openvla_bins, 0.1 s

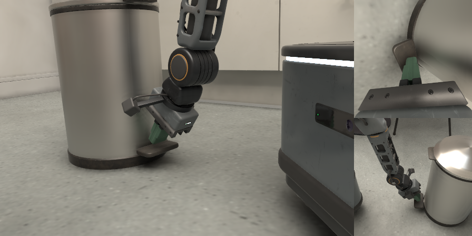R -40 39 712, -37 71 60, -60 -67 43, 0. Camera 259, -5 -97 -22

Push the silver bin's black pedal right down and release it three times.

128 132 129 128 128 128 4
